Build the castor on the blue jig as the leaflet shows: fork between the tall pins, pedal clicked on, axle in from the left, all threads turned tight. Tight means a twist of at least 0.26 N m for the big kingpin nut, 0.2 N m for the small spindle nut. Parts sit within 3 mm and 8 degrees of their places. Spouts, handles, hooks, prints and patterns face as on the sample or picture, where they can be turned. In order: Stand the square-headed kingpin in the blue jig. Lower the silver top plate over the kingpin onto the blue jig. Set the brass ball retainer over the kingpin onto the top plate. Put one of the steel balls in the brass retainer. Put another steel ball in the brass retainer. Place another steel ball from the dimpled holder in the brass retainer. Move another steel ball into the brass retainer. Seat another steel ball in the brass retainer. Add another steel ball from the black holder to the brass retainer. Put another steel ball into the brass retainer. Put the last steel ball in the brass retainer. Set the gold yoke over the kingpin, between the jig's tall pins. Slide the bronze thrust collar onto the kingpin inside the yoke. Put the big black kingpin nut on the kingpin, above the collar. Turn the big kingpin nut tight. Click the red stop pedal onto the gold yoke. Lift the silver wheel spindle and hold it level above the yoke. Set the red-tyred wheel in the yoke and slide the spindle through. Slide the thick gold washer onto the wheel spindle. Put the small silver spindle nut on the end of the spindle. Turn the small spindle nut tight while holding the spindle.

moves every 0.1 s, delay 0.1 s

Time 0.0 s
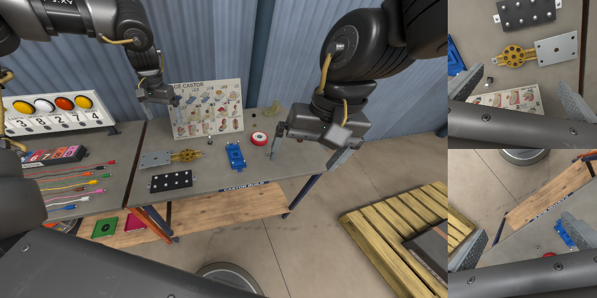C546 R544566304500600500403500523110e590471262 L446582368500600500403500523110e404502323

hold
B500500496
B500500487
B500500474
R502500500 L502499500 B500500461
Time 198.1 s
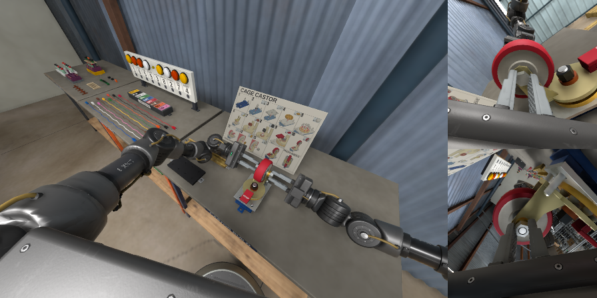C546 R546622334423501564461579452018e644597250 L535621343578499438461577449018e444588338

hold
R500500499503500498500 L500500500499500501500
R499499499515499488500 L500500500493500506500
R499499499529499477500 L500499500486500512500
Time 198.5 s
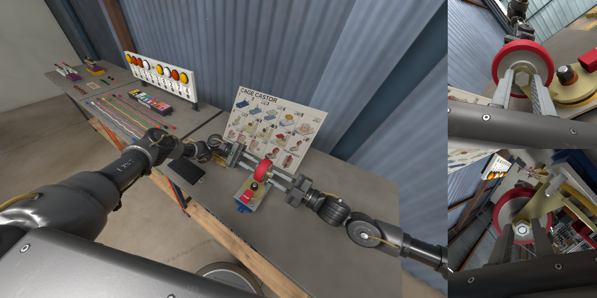C546 R546622334423500564463581455027e644597250 L535621343578499438460576448027e444588338

R499499500537500471500 L500499500481500515500
R499499500538500470500 L500500500481500515500
R500499500538500469500e501494505 L500500500481500515500
R500500500538501468500 L500500500481500516500
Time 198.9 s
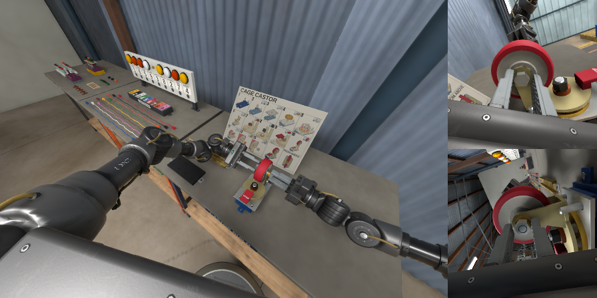C546 R546621334422499563501600502027e644597251 L535621343578500438447551432027e442587339

R500500500538501469500 L500500500481500515500
R500500499538500469500 L500500500481500515500
R500500500538500469500e501495505 L499500500481500515500
R500500500538500469500 L499499500481500515500
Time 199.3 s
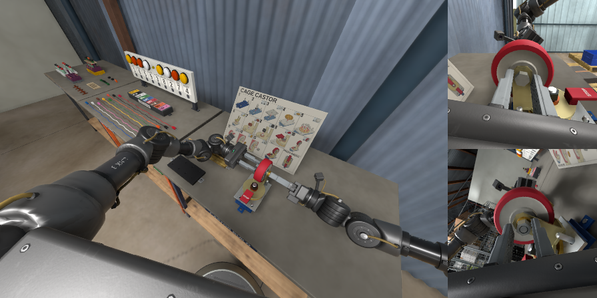C546 R546621334423500563542575551027e644595253 L535621343578500438439518423027e440586339

R500500500538500469500 L500500500481500515500
R500500500536500471500 L500500500483500514500
R500500500524500481500 L500500500489500509500
hold
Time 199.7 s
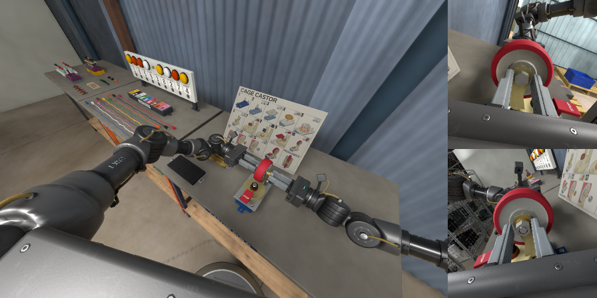C546 R546621334423500563562519576027e644593254 L535621343579500438439485422027e438586339

hold
R500500499500500500482 L500500500500500500482
hold
hold
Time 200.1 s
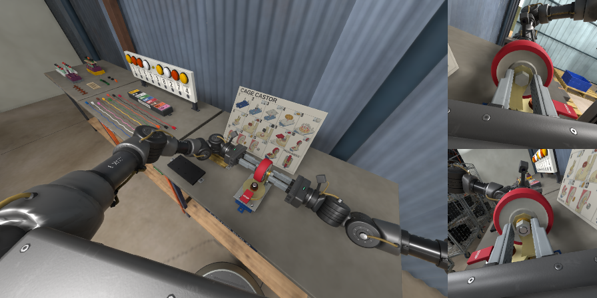C546 R546621334423499563563514577020e644593254 L535621343579499438439483423023e438586339

hold
R500500500497500502500 L500500500503500498500
R500500500483500513500 L500500500518500486500
R500500500469500525500e500501499 L500500500535499472500
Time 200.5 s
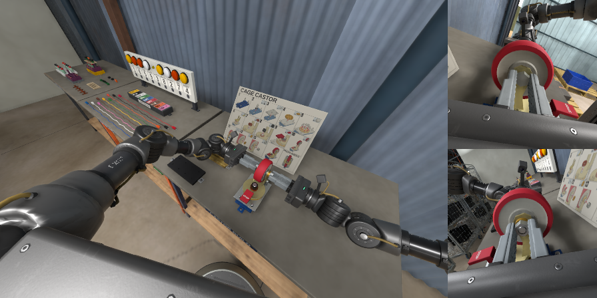C546 R546621334423500563562519576018e644593254 L535621343578500438438488422018e438586340

R500500500461500532500 L500500500544499465500
R500500500459500533500 L500500501547499464500
R499500500458500533500 L501500501547499464500
R500500500459500533500e500502498 L501500501543499466500
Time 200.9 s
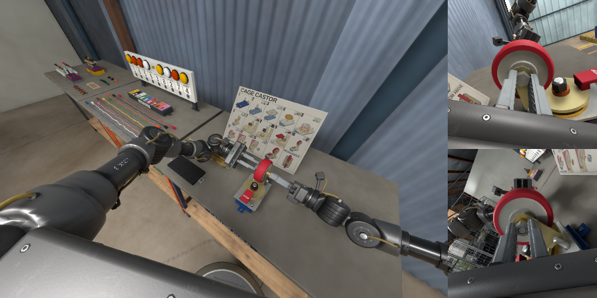C546 R546621334423499563540577549018e644595253 L535621343579500438451562438018e442587339

R499500499459499533500 L501500501528500478500
R499500500459499533500 L500500501512500491500
R499500499459499533500
R499499499460499533500 L500500500
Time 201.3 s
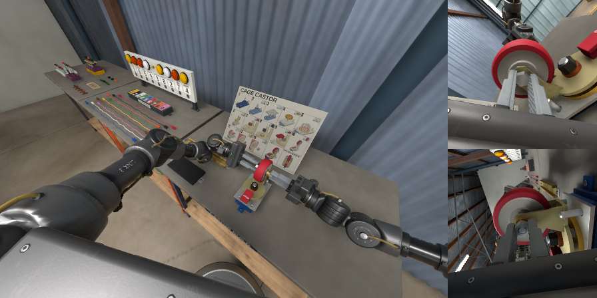C546 R546621334423500564496600495018e644596252 L535621343578499438472589463018e445589338

R499499499465499528500e499501499
R499499499474499521500
R499499499485499512500
hold
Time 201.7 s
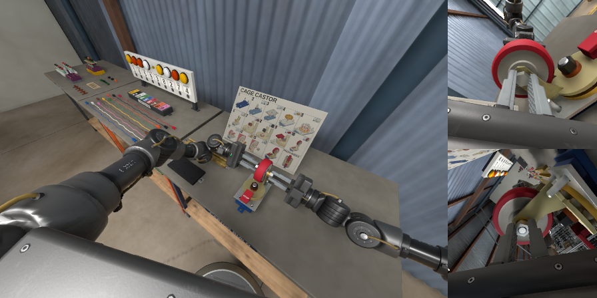C546 R546621334423500564462581455018e643597250 L535621343578499438472589463018e445589338

hold
hold
hold
R499499500500499500510 L500500501500500501510
R499499500500499500509 L500500501500500501509
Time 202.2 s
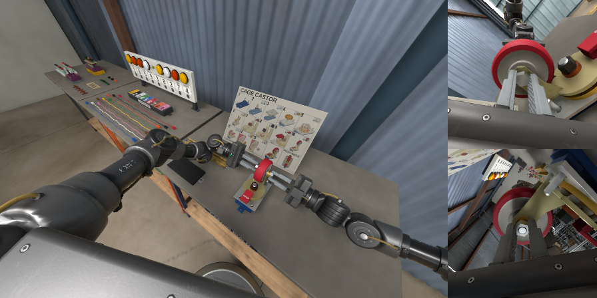C546 R546621334423500564460579453018e643598250 L535621343578499438472589463018e445589338

hold
hold
R500500500504499497500 L500500500498500501500
R500501500517499486500 L500500499492500507500
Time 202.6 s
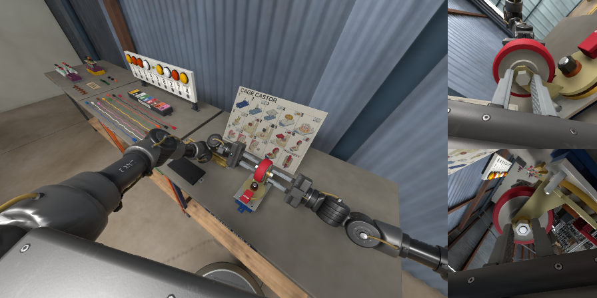C546 R546621334423500564460578452027e643598250 L535621344578500438471588463027e446589338

R500500500530500475500 L500500499485500512500
R500500500536500470500e501495504 L500500500482500515500
R500500499538500469500 L500500500481500515500
R500500500538500469500 L500499500481500515500
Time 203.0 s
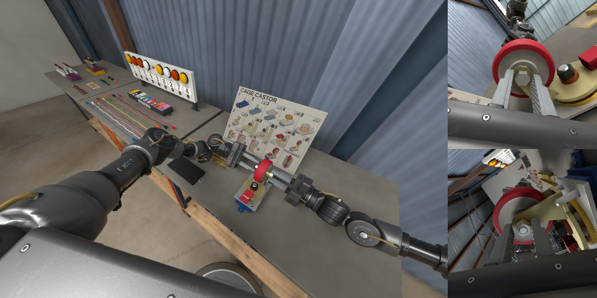C546 R546621334422500563486598483027e644597251 L535621343578500438460576449027e444588339

R500501500538500469500e501496504 L500500500481500515500
R500500500538500469500 L500500500481500515500
R500500500538500469500 L500500500481500515500
R500500500538500469500 L500500500481500515500
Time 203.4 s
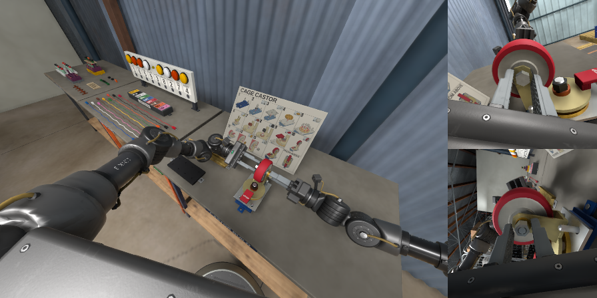C546 R546621334422500563529589536027e644595253 L535621343578500438446549431027e442587339

R500500500538500469500e500496505 L499500500481500515500
R500500500539500469500 L499500500481500515500
R500499500535500472500 L500500500483500514500
R499500500522500483500 L500500500489500509500
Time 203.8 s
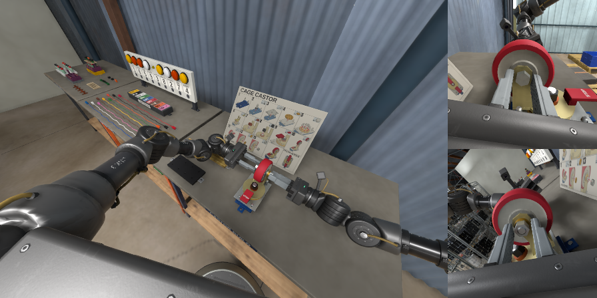C546 R546621334422500563558538572027e644593254 L535621343578499438439516422027e439586339

hold
R500500499501500499500 L500500500
R500500499500500500482 L500500500501500500482
R500500500
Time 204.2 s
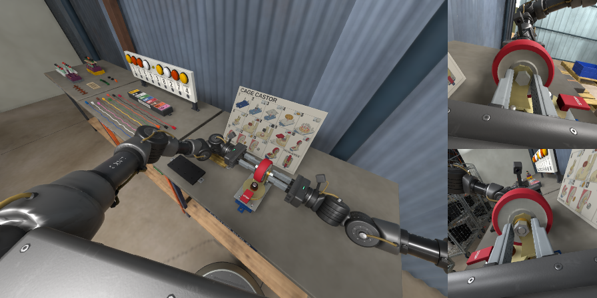C546 R546621334422500563562514577027e644593254 L535621344579500438438503421027e439586339

hold
hold
R500500500496500503500 L500499500503500497500
R500500500481500515500e500499500 L500499500516500487500
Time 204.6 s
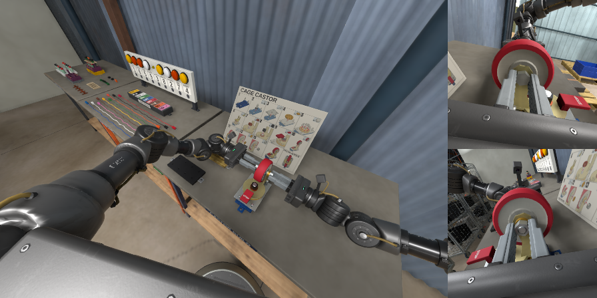C546 R546621334422499563562514577019e644593254 L535621343579500438438504422019e439586340

R500500500466500527500 L500500500528500477500
R500500500459500533500 L500500500535500472500
R500500500457500535500 L500500500533499474500
R500500500457500535500e500503497 L500500501521499484500
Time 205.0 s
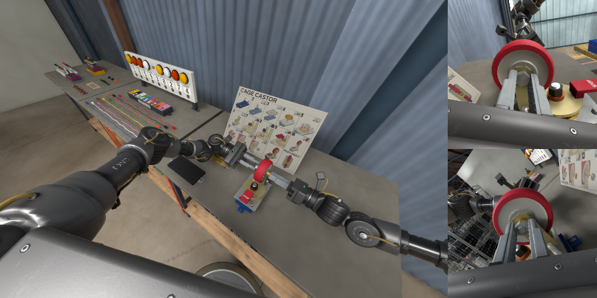C546 R546622334422500563550560562019e644594254 L535621343578499438445544430018e441587339

R500500500458500534500
R500500500464500529500
R499500500471500523500
R499500500474500520500
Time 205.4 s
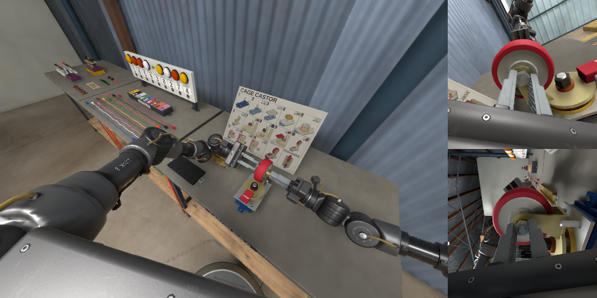C546 R546622334423499563512598515019e644596252 L535621343578499438453564439018e443587339

R499500500475500520500
R499500500475500521500e500500500
R499500500475499520500 L500500500501500500500
R499500500475499520500
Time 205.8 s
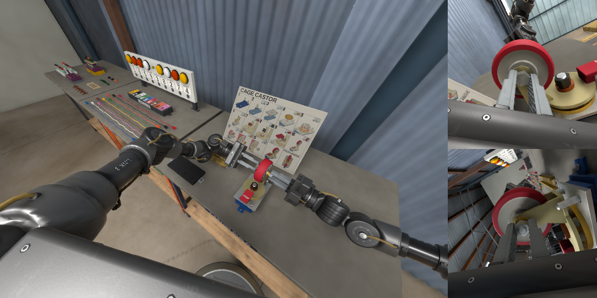C546 R546622334423499564482596480019e643597251 L535621343579499438452564439018e443587339

R499500500477500518500
R499500500485500512500
hold
hold
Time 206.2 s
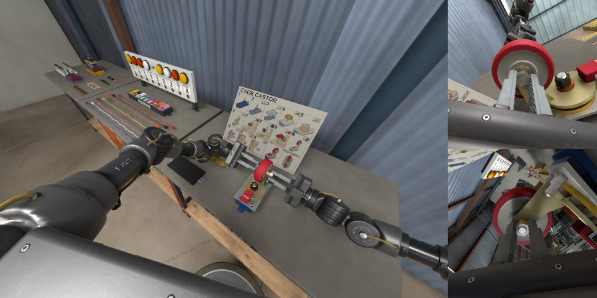C546 R546622334423500564461579453019e643598251 L535621343578500438453564440018e443587339

R499500500500500500510 L500500501500500500510
R499500500500500500508 L500500501500500500509
hold
hold
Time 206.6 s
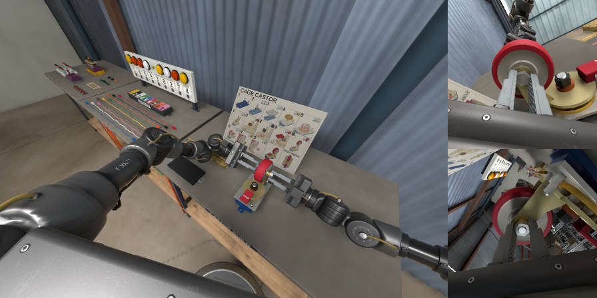C546 R546622334423500564460578452027e643598251 L535621344578499438453564440022e443588339

hold
R501499500510500492500 L500500499491500508500
R501500500524500480500 L500500499476500519500
R500500500534500472500 L499500500465500528500
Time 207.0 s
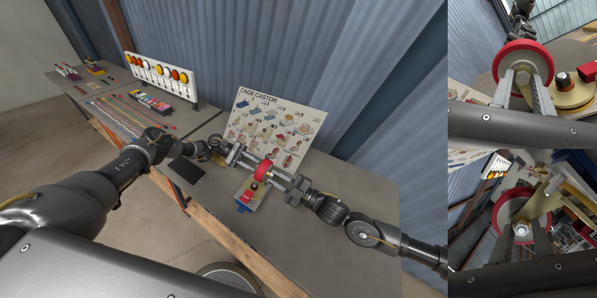C546 R546622334423500563463582456027e643598251 L535621344578500438450560437027e442587339

R500500500538500469500 L499500500461500530500
R500500500538500469500e501495505 L500499500462500530500
R500500500539500469500 L500500500462500531500
R500500500538500469500 L500500500462500531500
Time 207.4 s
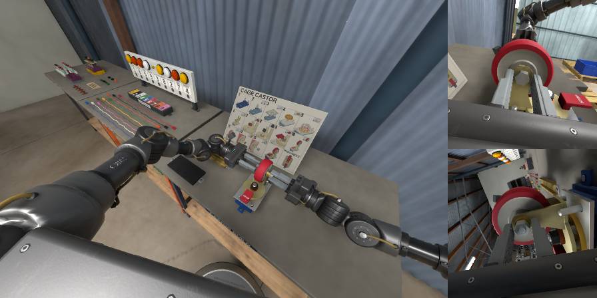C546 R546622334423500563502600503027e644596252 L535621343579499438438498421027e439586339

R500500500538500469500 L500500500462500530500
R500500500538500469500e501495505 L500500500462500530500
R500500499538500469500 L500500500462500530500
R500500499538501469500 L500500500462500531500
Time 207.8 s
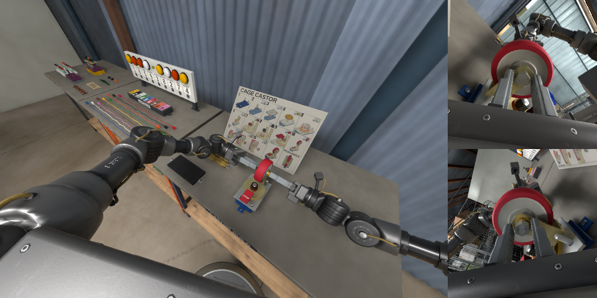C546 R546622334422500563542574553027e644595253 L535621344579499438453434441027e436586339

R500500500538501469500 L500499500462500530500
R500500500529500477500 L500499500472500522500
R500500500514500488500 L500500500486500511500
L500500500
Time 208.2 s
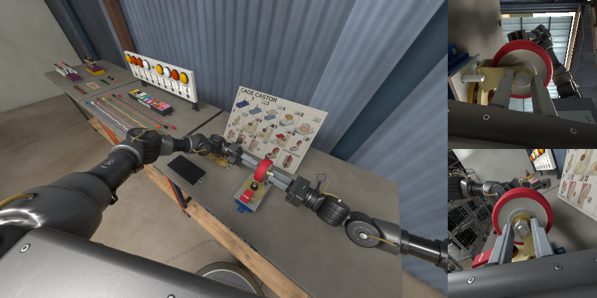C546 R546621334423500563562518576027e644594254 L535621344579499438487402484027e434587339

R500500500500500500483 L500500500500500500482
hold
hold
hold
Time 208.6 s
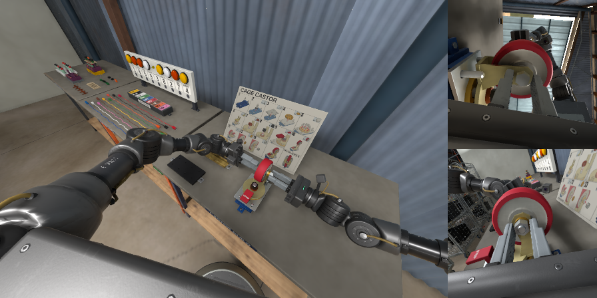C546 R546622334423500563563514577019e644593254 L535621344579499438489401487025e434587339

hold
R500499500491500508500e500498502 L500500500511500492500
R499499500476500520500 L500500500527500479500
R500499500466500528500 L500500500538500470500
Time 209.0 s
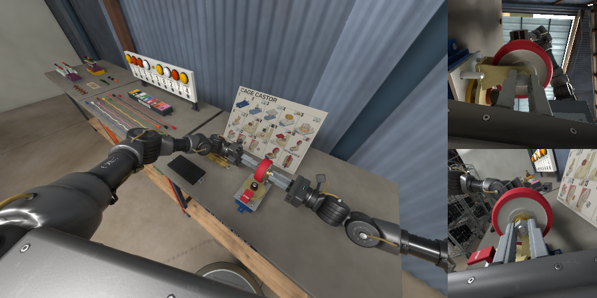C546 R546622334423500563562520576018e644593255 L535621344579499438485403482018e434587339

R500499500463500530500 L500500500542500467500
R500500500462500531500 L500500500544499467500
R500500500462500531500 L500501500544499467500
R500500500462500531500e499502499 L500501500543499467500
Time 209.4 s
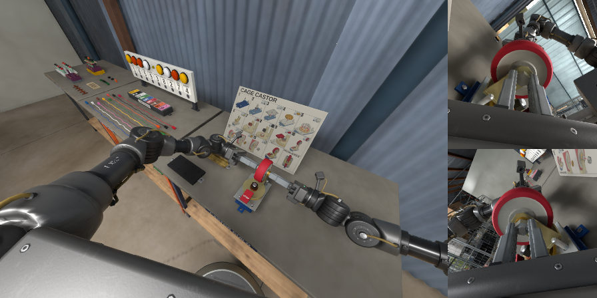C546 R546622334423500563541575551018e644595253 L535621343578499438449443436018e436586339

R500500501461500531500 L500501501543500466500
R500500501462500531500 L500501501543499467500
R500500501462500531500 L500501501543499467500
R500500501461500531500 L500501501533499475500
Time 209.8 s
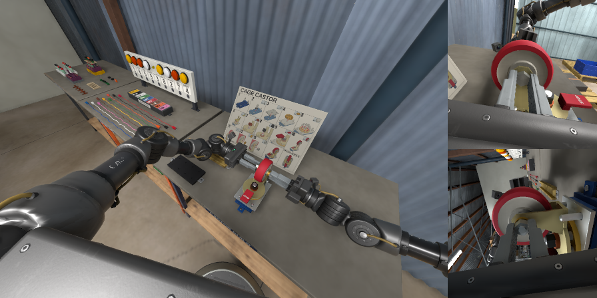C546 R546621334422500563501600502018e644596252 L535621343578499438439516423018e439586339

R500501501462501531500e499504497 L500501501516500488500
R500501501471501524500
R500501501485501512500
L500501501500499500500
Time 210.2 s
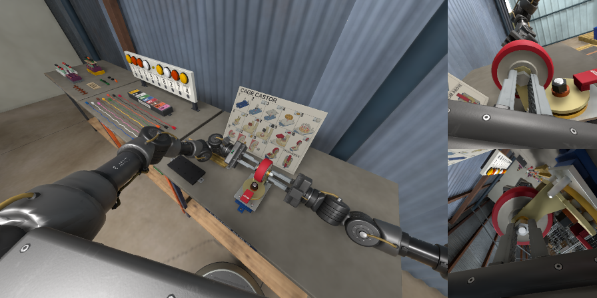C546 R546621334422500563463582455018e643597251 L535621343578500438447551433018e441587339

hold
hold
hold
R500501500501500500510
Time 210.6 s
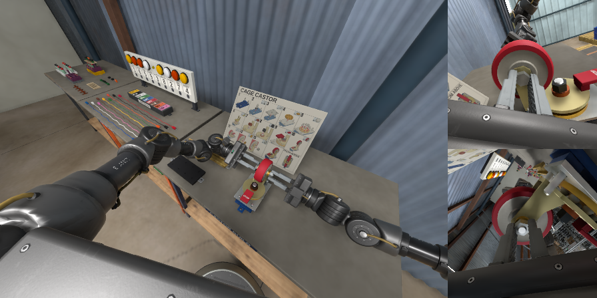C546 R546621334422500563461578452018e643597251 L535621344578499438447552433018e441587339

R500501500501500500509
hold
R500501501500501500500
R499500501501501499500
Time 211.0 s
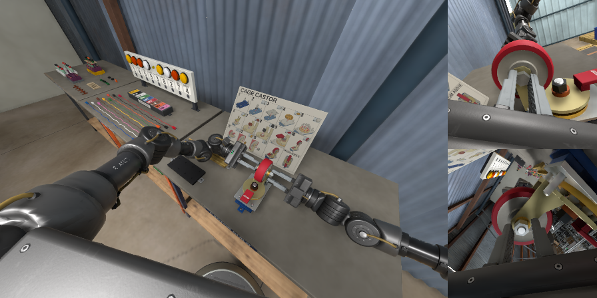C546 R546622334422500563461579452027e643598251 L535621343578499438447551433018e441587339

R499500500512500490500
R500500500527500478500
R501500500536500471500
R500500500537500469500e501494505
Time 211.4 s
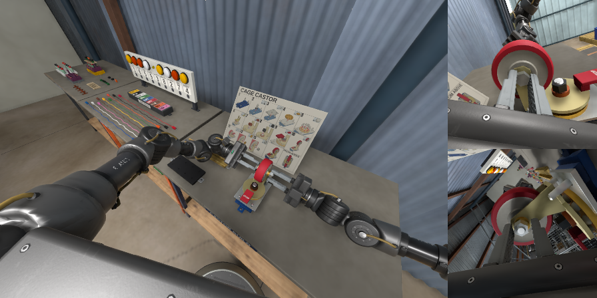C546 R546622334422500563473591467027e643597251 L535621343578499438447551432018e441587339

R500500501538500469500
R500500501538500469500
R500501500538500469500
R500500500538500469500e501495505
